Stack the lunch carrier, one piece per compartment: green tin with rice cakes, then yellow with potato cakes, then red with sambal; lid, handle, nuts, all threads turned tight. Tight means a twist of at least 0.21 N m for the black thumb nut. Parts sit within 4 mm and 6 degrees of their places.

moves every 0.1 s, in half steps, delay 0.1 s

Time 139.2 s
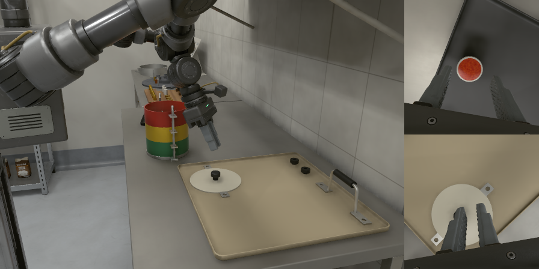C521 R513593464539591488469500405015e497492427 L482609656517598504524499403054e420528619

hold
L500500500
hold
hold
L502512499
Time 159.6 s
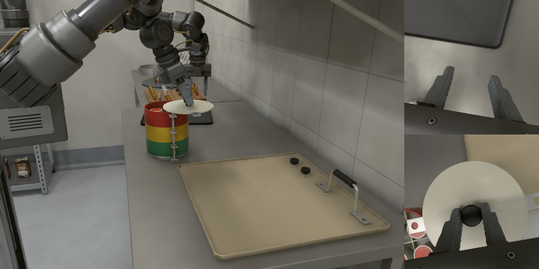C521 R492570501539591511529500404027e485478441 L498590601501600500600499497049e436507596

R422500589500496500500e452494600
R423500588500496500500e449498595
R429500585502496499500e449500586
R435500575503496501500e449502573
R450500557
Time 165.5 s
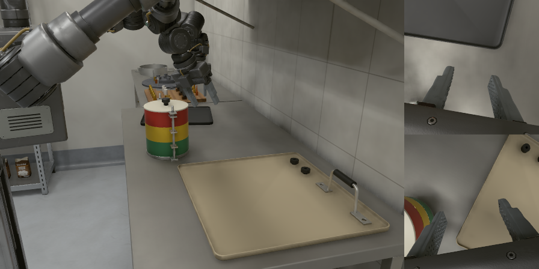C521 R508575509542589518580474445073e487481446 L498590601501600500600499497049e436507596

R592518438495474489500
R590520439495474489500
R591518441495472489500e531548410
R591518441496472488500e528554410
R593518440496474488500e524560410
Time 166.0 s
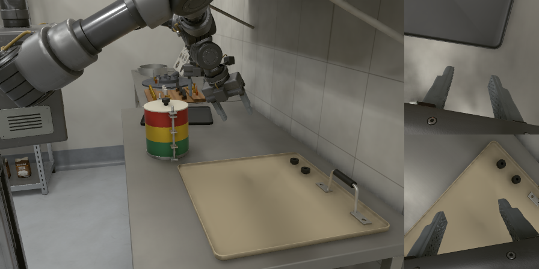C521 R532580493544587524588465467073e496491424 L498590601501600500600499497049e436507596

R593520440498474487500e518564412
R591520441498474487500
R591518441498472487500
R591518441499472489500e503556436
R591518441501474488500
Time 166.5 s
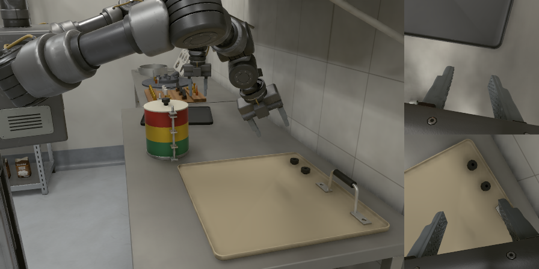C521 R556585478546583533589456488073e500505404 L498590601501600500600499497049e436507596

R589520441501474488500
R589518441500472487500
R589518441501472488500
R588516444503474487500
R582518445504476489500
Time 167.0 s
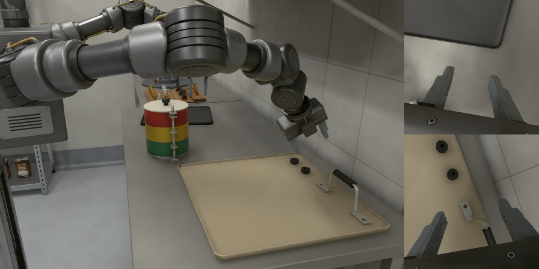C521 R579590463544578545585447509073e501517395 L498590601501600500600499497049e436507596

R574516451504478489500
R557512462503482492500
R537508477502488495500
R517502489
R505498497
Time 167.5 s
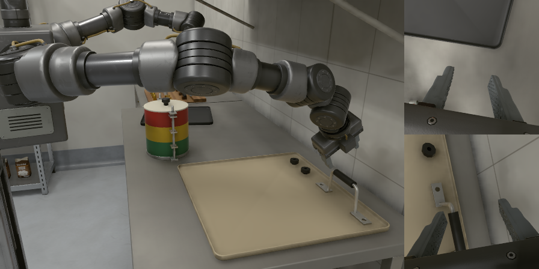C521 R594594453541574553579442521073e504526399 L498590601501600500600499497049e436507596

R500498500
hold
hold
R500524500
R500548500499500498500
R500566500
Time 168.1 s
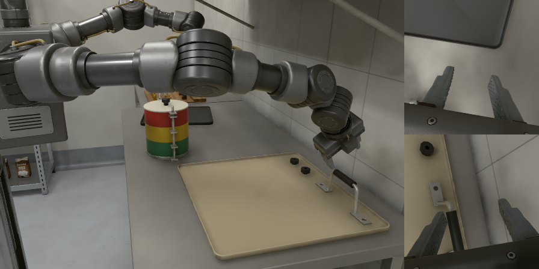C521 R595597453541574553579442521073e504529400 L498590601501600500600499497049e436507596

R502564499
R499550498
R498534501
R500516500
hold
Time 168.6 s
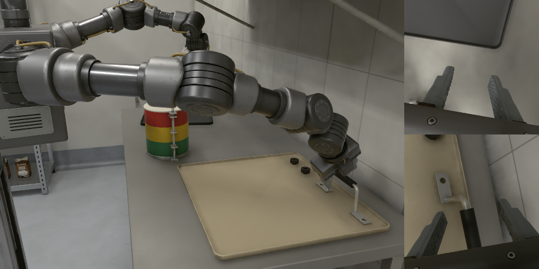C521 R595609453542574553578441521073e505536401 L498590601501600500600499497049e436507596

R500498500
R498500501500500500460
R500498500500500500460
R500498500500500500460
R500498500500500500460
R500500500500500500460
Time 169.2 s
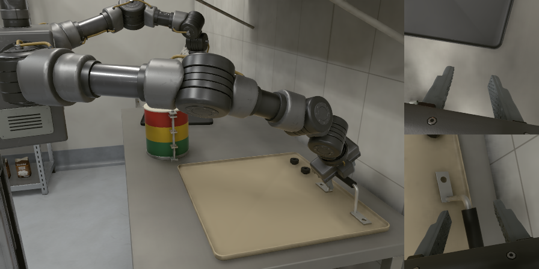C521 R595610453542574553578441521053e505537402 L498590601501600500600499497049e436507596

R500500500500500500461
hold
hold
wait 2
R497476499
R496450502
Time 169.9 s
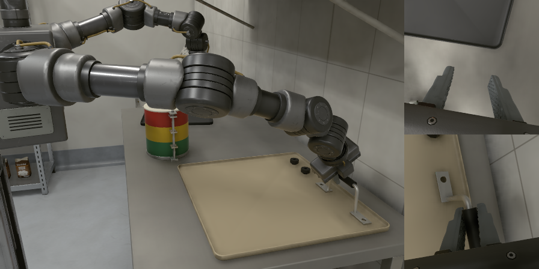C521 R595610453542574553578441521017e505537402 L498590601501600500600499497049e436507596

R487420509
R468410521
R443422538
R421444551500498500500
R409464559
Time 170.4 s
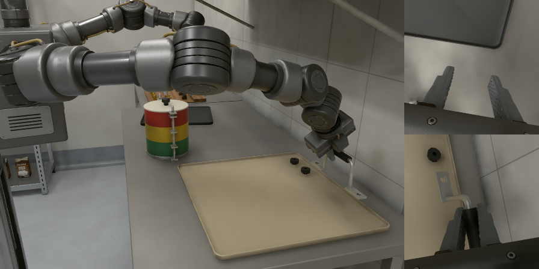C521 R589592457542574553578441520017e502523395 L498590601501600500600499497049e436507596

R408470562
R406472563501498502500
R406470563e490466494
R408470562500496500500
R406470563
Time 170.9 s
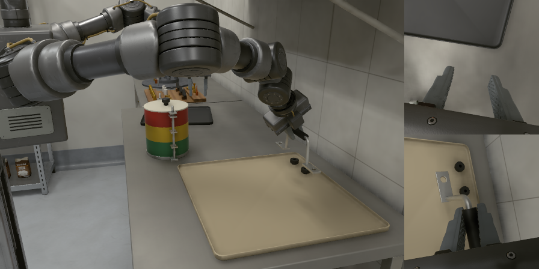C521 R565584472541574553578441521017e498515389 L498590601501600500600499497049e436507596

R408472562
R408472562501498502500
R408472562e499462534
R407472560500496500500
R406470563
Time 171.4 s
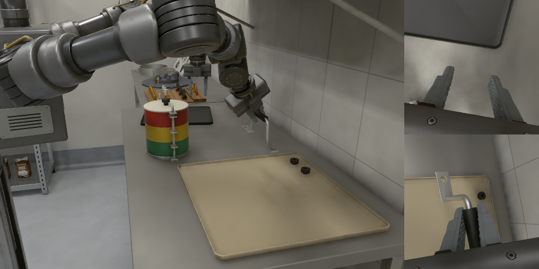C521 R542577488540574554578441522017e498507393 L498590601501600500600499497049e436507596

R408470562
R406470563498498501500
R406470563
R408470562500498500500e485442581
R405470561500498500500e479440587
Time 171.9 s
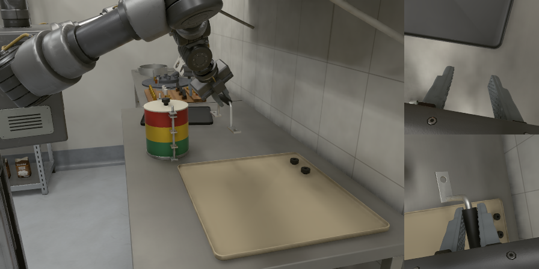C521 R518570504539574555577441524017e497496408 L498590601501600500600499497049e436507596

R407470560500498500500e472440590
R408470562e466442593
R408472562500498500500e457444596
R405472561500496500500e448444596
R405472561
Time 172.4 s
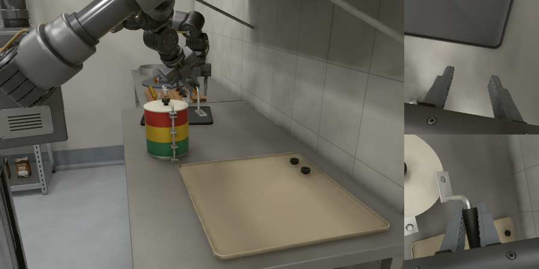C521 R494562520539574556577441525017e489480432 L498590601501600500600499497049e436507596

R409472559
R411482559500498500500
R422494553
R445510537500498500500
R471520519
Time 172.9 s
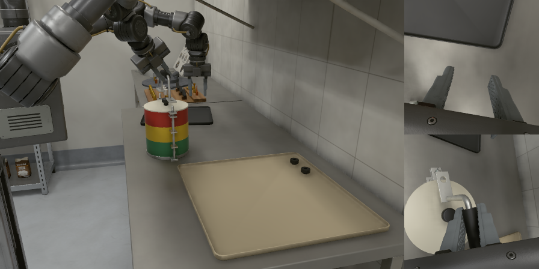C521 R471557535538574556576441527017e474470455 L498590601501600500600499497049e436507596

R491516505
hold
R499500498
hold
R498500501
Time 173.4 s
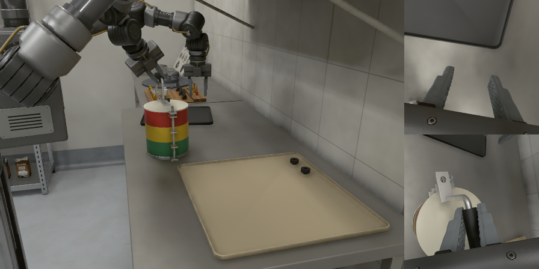C521 R468560537537574556576441527017e472471460 L498590601501600500600499497049e436507596

hold
R503500501
R512500505
R519502511e510508497
R523504515e510510497
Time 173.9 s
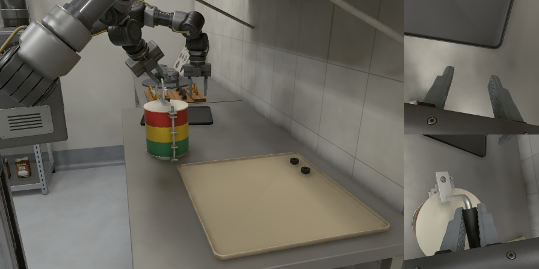C521 R468561538537574556576441527017e472472460 L498590601501600500600499497049e436507596

R522504513
hold
hold
R499498498502500499500
hold
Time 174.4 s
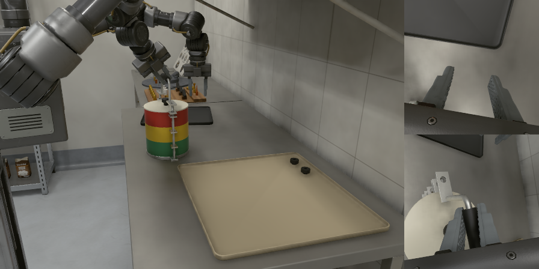C521 R473562540537574556576441527017e474474460 L498590601501600500600499497049e436507596

hold
hold
R500500500
R498504501
R498508501
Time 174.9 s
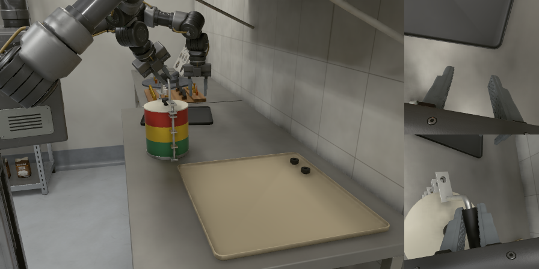C521 R472562540537573557576441527017e475474460 L498590601501600500600499497049e436507596

R498510501
R500510500
R499510498
R499510498
R499512498
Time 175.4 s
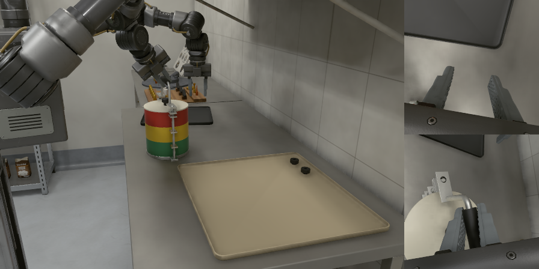C521 R472564540537573557576441527017e475475461 L498590601501600500600499497049e436507596

R500510500
R500510500
R500508500
R499504498
hold
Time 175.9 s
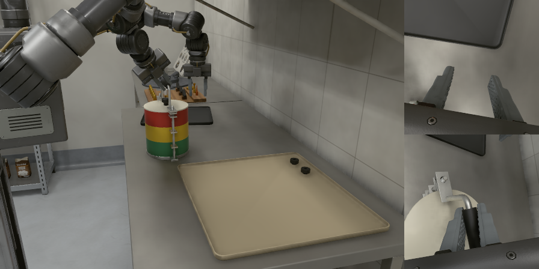C521 R472567541537573557576441527017e476477463 L498590601501600500600499497049e436507596

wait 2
R500500500
R500504500500500500540
R499504498500500500540
R497502499500500500540
R497500499500500500540
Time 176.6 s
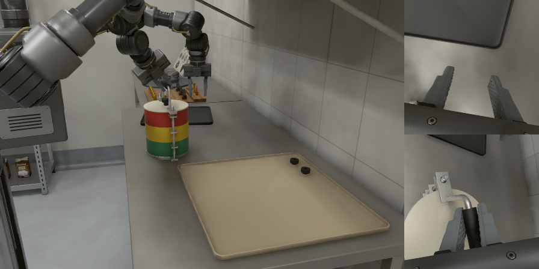C521 R472568540537573557576441527026e476478463 L498590601501600500600499497049e436507596

R500500500500500500540
hold
hold
hold
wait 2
R500476500 L486488494
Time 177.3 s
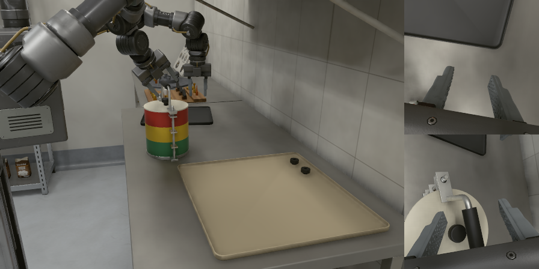C521 R472568540537573557576441527073e476478463 L498590601501600500600499497049e436507596

R500450500500502500500 L471474488e475466517
R501424497500518500500 L452454480
R504410489500534500500 L436442472
R520420465500546500500e431436488 L433440473
R537446436500548500469e452450475 L441448476
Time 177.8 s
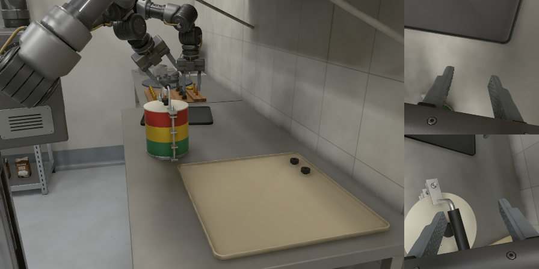C521 R473554540543573552579441518073e469469460 L490582597501600500600499497049e428499601

R557482413500540500500e486472460 L460464482
R564504400500528500500 L477476485e478476505
R565516398498522501500 L491490491e490484498
R561516400498520501500
R559516400499520498500 L497500499
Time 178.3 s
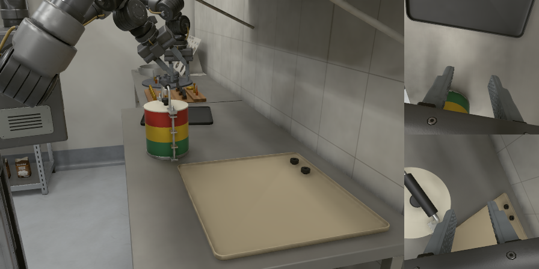C521 R486549519557574536580441493042e466462449 L480573593501600500600499497049e419491605

R558516401499522498500
R559516400500522500500e527510435
R559516400500520500500e527512428
R559516400500520500500e527518426
R558516401498520501500e527522426
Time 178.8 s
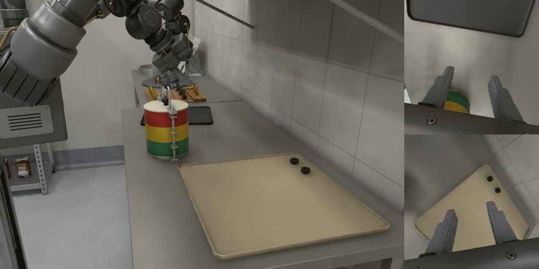C521 R501553493563573525578441478042e475464431 L480574594501600500600499497049e419491605

R558516401498520501500e524524423
R558516401499520498500e522528419
R559516399499520498500e518534417
R557514400500522500500e516536416
R559514399500522500500e512538413
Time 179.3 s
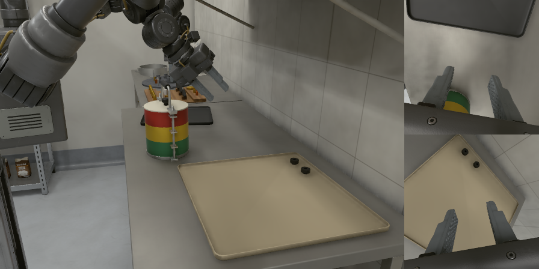C521 R516557468566573514573441466042e481471411 L480574593501600500600499497049e419492605

R558516401500520500500e507542416
R556516402500520500500e501544419
R556514402500520500500e497544423
R558514401499520498500
R558516401499520498500
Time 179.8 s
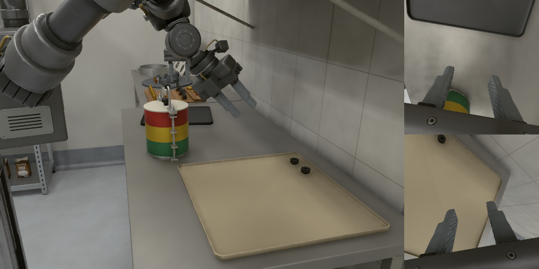C521 R531561443567574502566441453042e482482388 L480574593501600500600499497049e419491605

R553518406499520498500 L500500500
R547520416500518500500
R535520440500512500500
R520518465499508498500e499516485
R509510487
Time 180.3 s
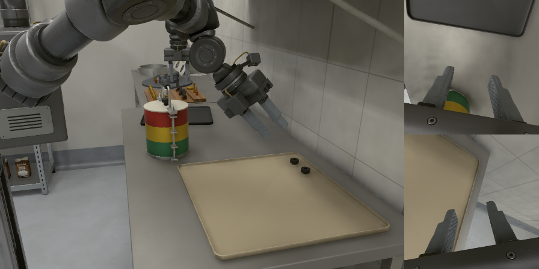C521 R544566420567574491558441443042e481494373 L480573593501600500600499497049e419491605

hold
R500498500500500500500
hold
hold
hold
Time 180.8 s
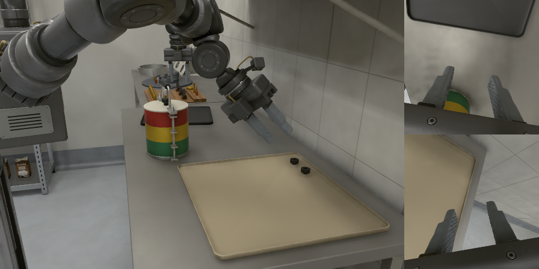C521 R545568419567573490556441442042e481495372 L480574593501600500600499497049e419491605

R498500501
R498508501e501508502 L500508500e500510500
R498524501e501522502 L500524500e500524500
R500540500e501538502 L500540500e500540500
R503552501e503548501 L500552500e501548502
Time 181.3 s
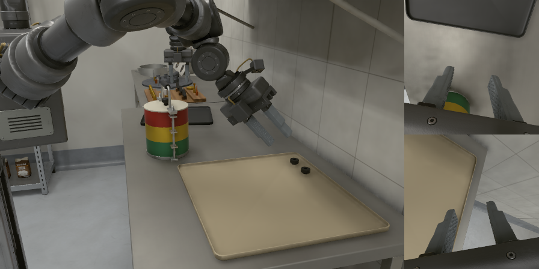C521 R545570419567573490556441442042e481497372 L480576593501600500600499497049e419494605

R500554500e503550501 L500556500e501550502
R500550500e503548501 L500550500e501548502
R498542501e500544500 L498542501e500544500
R498542501e500544500 L498540501e500544500
R500542500e500542500 L500540500e500542500
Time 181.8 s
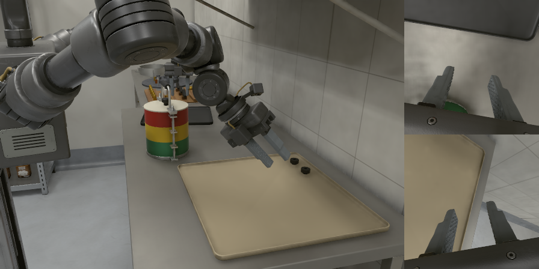C521 R545583419567573490556441442042e482509373 L480589593500600500600500497049e420506605

R500540500e500540500 L500538500e499540498
R500528500e496536500 L500528500e497534495
L500512500
hold
hold
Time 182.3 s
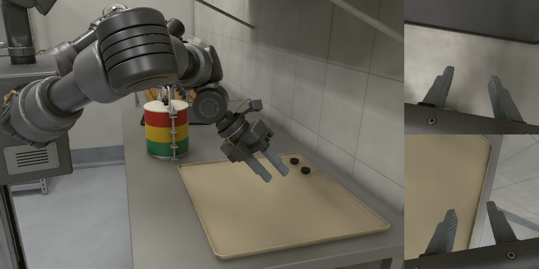C521 R545591419567574490556441442042e481518372 L480597593500600500600500497049e419515605

hold
hold
L500502500
B500500504
B500500514
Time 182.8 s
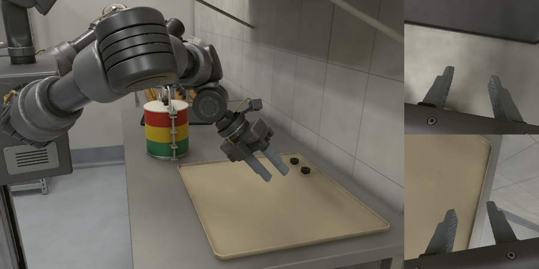C521 R545591419567573490556441442042e481518372 L480596593500600500600500497049e419515605

B500500529
R500500504 L497502504 B500500544
L496502506 B500500556
R501498506 B500500566
B500500572
